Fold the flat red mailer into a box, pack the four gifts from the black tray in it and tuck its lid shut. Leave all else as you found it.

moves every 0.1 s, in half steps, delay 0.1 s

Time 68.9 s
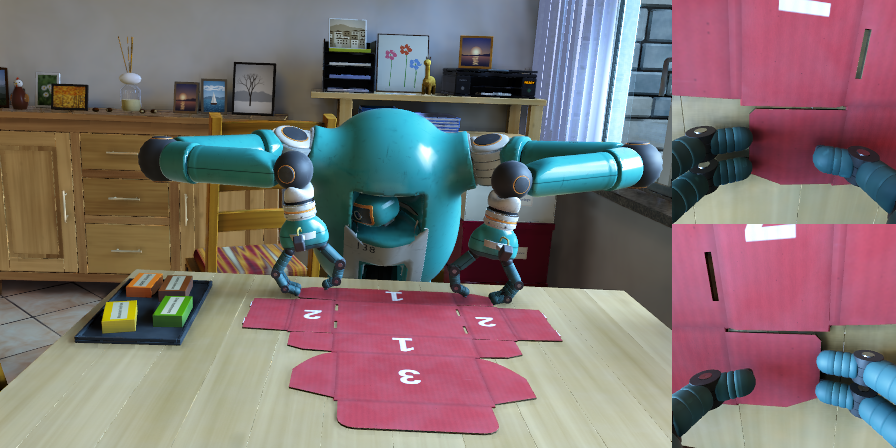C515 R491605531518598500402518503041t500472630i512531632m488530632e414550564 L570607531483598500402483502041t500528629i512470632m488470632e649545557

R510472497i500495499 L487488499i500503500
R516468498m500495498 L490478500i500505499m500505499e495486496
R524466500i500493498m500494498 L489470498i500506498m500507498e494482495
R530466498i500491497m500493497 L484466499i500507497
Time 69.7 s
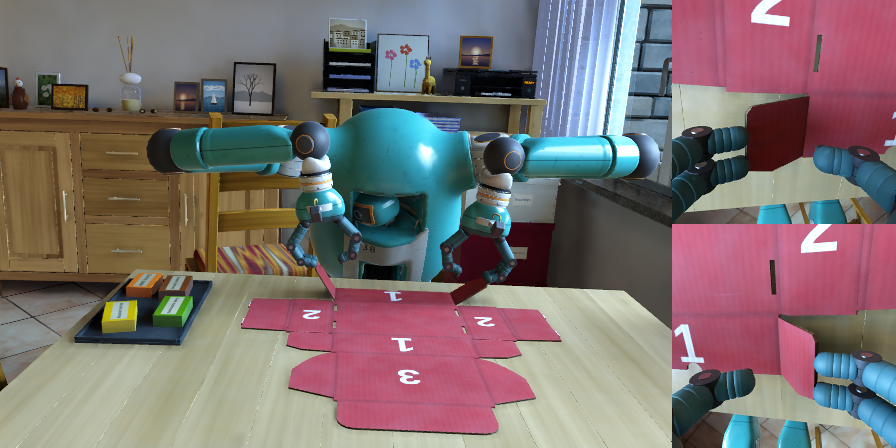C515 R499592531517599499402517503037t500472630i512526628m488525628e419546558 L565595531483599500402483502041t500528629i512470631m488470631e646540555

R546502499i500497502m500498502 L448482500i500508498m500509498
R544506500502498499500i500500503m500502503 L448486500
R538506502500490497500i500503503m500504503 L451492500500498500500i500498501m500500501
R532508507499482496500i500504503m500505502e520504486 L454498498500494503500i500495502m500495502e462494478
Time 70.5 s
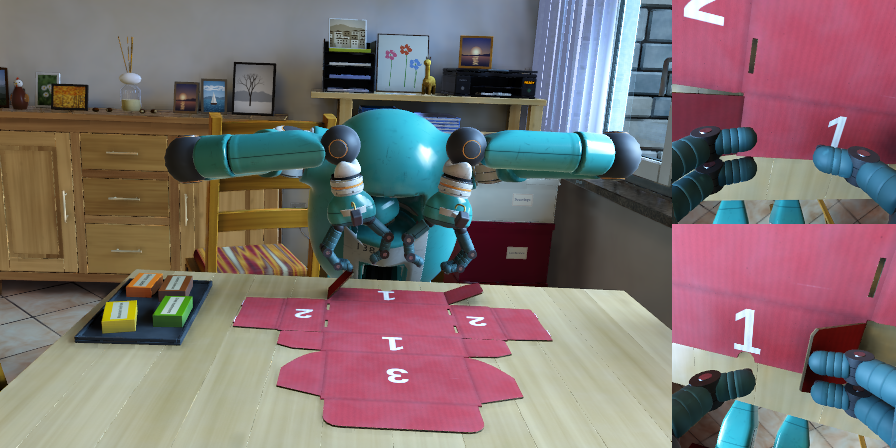C515 R514594533521598504404521484037t500472630i512525631m488526631e431548549 L547593529480598497403479488037t500528629i512474630m488474631e632539544

R510538503 L487538495501486502500
R506536501500496500500 L492540499500492500500
R504532499i500501500 L494540499
R503528500500500500500 L497534500
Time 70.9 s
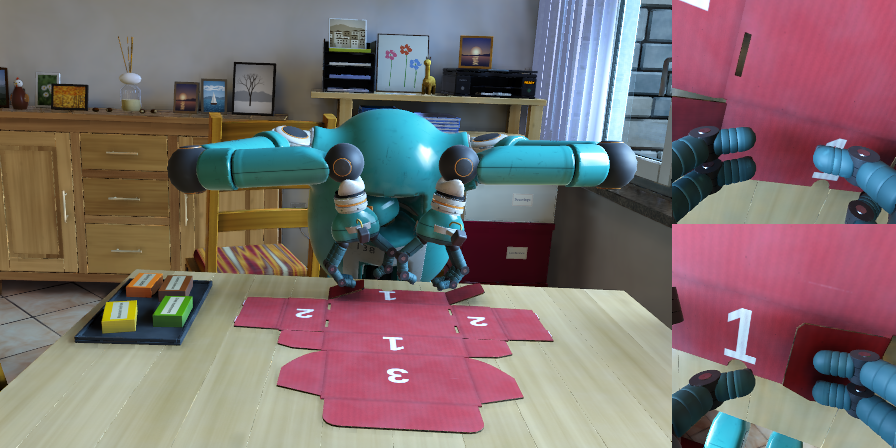C515 R516603534521598505405521479038t500472630i512528632m488527631e432554548 L544602528480598496405479478038t500528629i512473630m488473631e629544542

R500518500i500501499 L497522500
Ri500501500 L498510501
hold
R501504502
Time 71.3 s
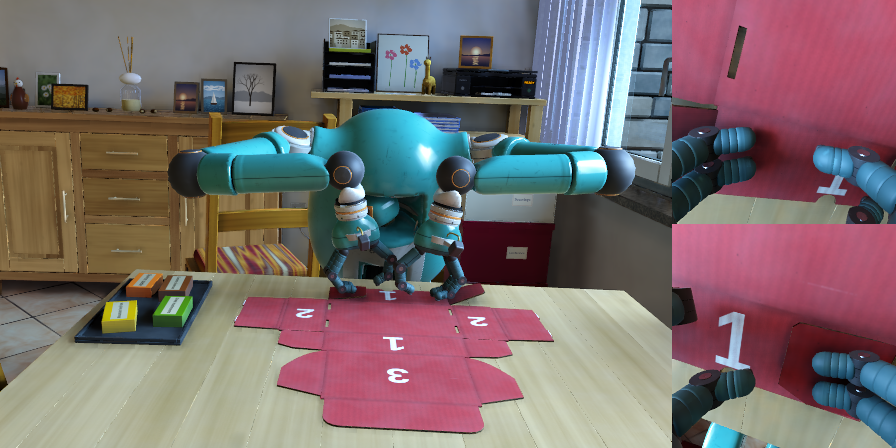C515 R516605534521598505405521479038t500472630i512526629m488527630e432555548 L543605528479598496405479479038t500528629i512473630m488473631e629546542

Ri500502502
hold
R500502500t500504500i500498502m500496501 L502498499t500495500i500504500m500504500
R498488501t500505499i500496501m500495500 L502486499t500494500i500505500m500505500
R494472499500504500500i500496501m500495500 L506470501500502500500i500505500m500505500
R487462495498510501500t500503500i500495500m500495500 L512464503497510500500t500497500i500505500m500505500
R478466493497518502500t500502500i500495500m500495500 L521466505496516498500i500505500m500505500
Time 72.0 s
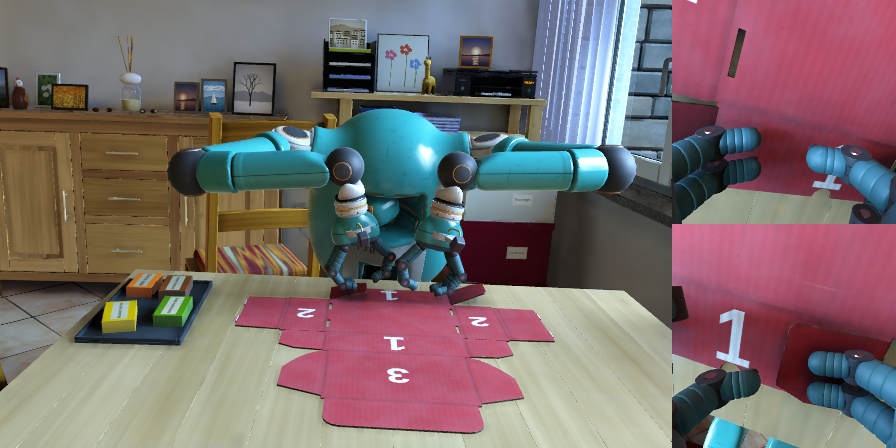C515 R516602534521598505404521480030t500476629i512523630m488523631e432553548 L544602528479598496404479479028t500523629i512478630m488478631e630544542

R471478491489522505500t500502500i500495500m500495500 L530478508491518491500t500498500i500505500m500505500
R466490490481524511500t500503500i500495500m500495500 L535490507482520486500t500497500i500505500m500505500
R465498488478524513500t500504500i500495500m500495500 L536498506478520483500t500496500i500505500m500505500
R465502488476520515500t500504500i500495500m500495500 L537500503478516483500t500496500i500505500m500505500
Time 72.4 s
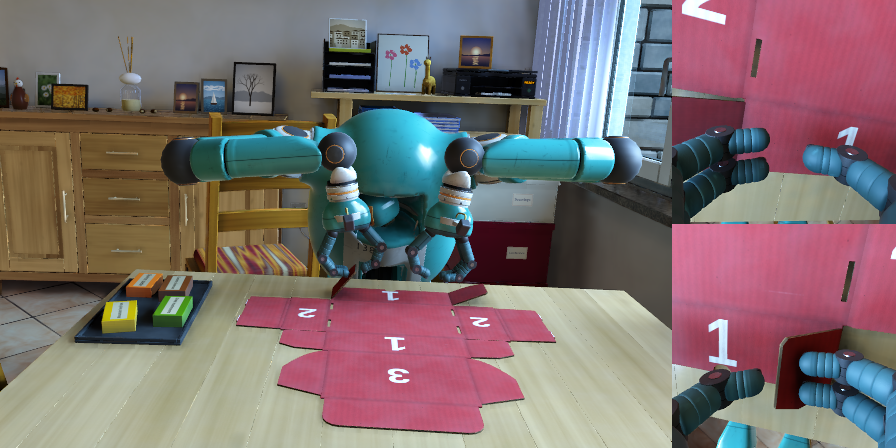C515 R509597531515599491401514495020t500479630i512517630m488516631e427548552 L551597529486598489401485496019t500520630i512484630m488484631e634540545

R470500489476514515500t500504500i500495500m500495500 L530498498476508483500t500496500i500505500m500505500
R476498490475508513500t500504500i500495500m500495500 L523496494475502486500t500496500i500505500m500505500e500480503
R481496491477502512500t500504500i500495500m500495500e503486500 L517498493477500489500t500496500i500505500m500505500
R485498493481500511500t500504500i500495500m500495500e504484499 L514498492481500491500t500496500i500505500m500505500
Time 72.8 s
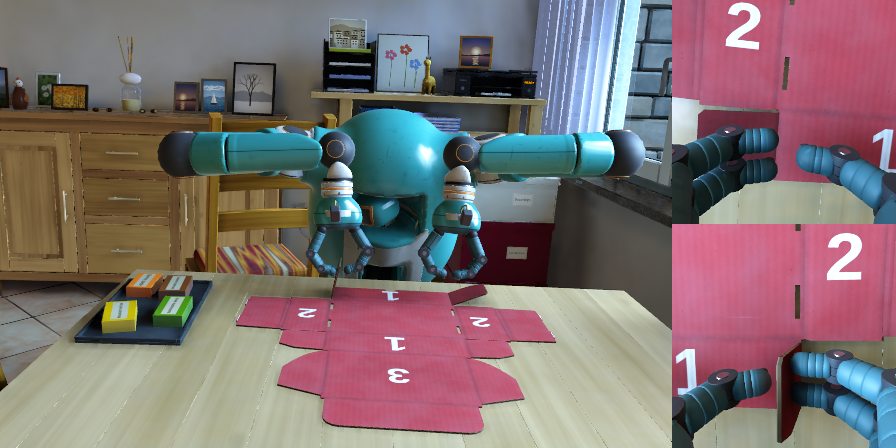C515 R503597529504596473400505503010t500484630i512511630m488510631e426546552 L557597528495596472400496503008t500516630i512490631m488490631e634537546

R492498496t500505500i500495500m500495500 Lt500495500i500505500m500505500
R497502500497500502500t500505500i500495500m500496500 L502500499t500495500i500504500m500504500
Rt500505500 Lt500495500
R500500500t500502497i500498498m500498498 Lt500495500
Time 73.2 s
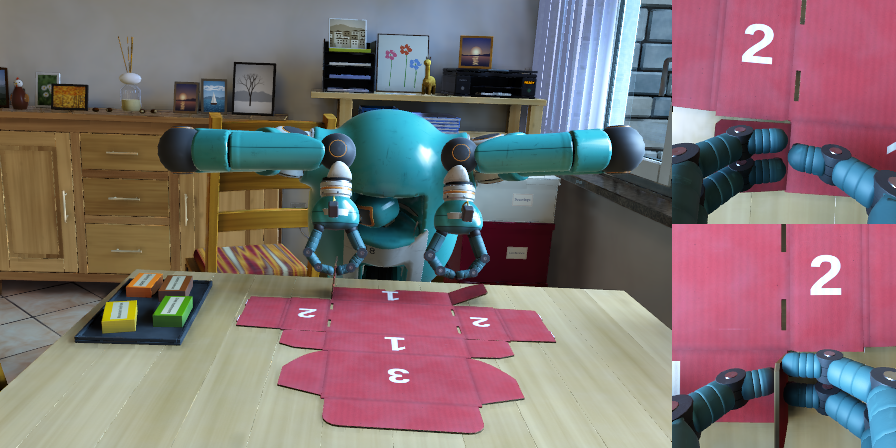C515 R501597528500594466400501502001t500488630i512506631m488506631e427544552 L559597527498594466400499503000t500511630i512495631m488495631e634536546

R500500500t500508493i500494495m500493495 Lt500499498i500502499m500502499
Rt500513489i500489492m500488492 Lt500494495i500506497m500506497
Rt500514490i500488492 Lt500489492i500510494m500510494
Rt500514491m500488493 Lt500486490i500511492m500511492
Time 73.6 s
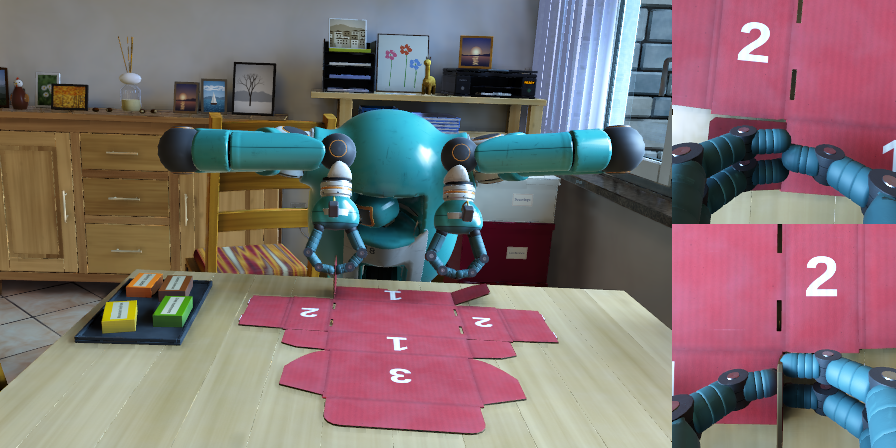C515 R501597528500594466400501502000t500490628i512506630m488505630e427544552 L559596527498594466400499503000t500507629i512497630m488497630e634536546

Ri500488493 Lt500492495i500506496m500506496
Lt500498499i500501499m500501499
Lt500502501i500499501m500499501
Lt500503501i500498501m500497501
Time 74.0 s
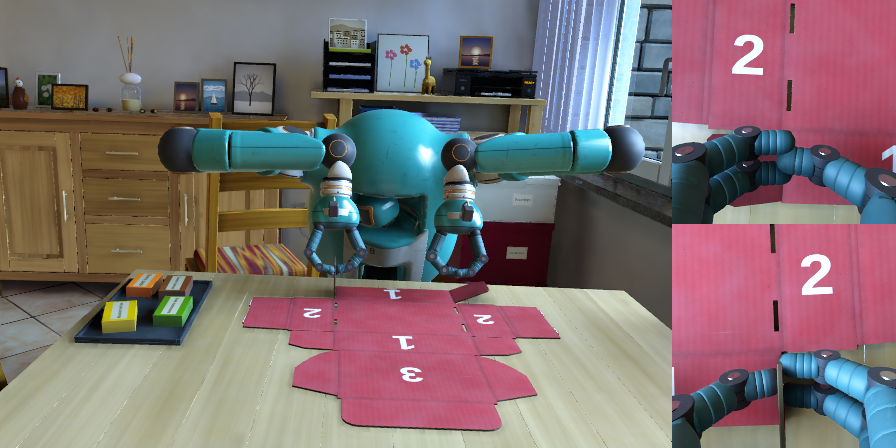C515 R501597528500594466400501502000t500490629i512505630m488505630e427544552 L559596527498594466400499503000t500505628i512498629m488498629e634536546

Lm500498501
Lm500499500
hold
hold
hold
Lt500499500i500501500m500501500
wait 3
L510500503504500502500t500500501i500499500m500499500
R500502500 L516500506509500506500t500507502i500492501m500493501
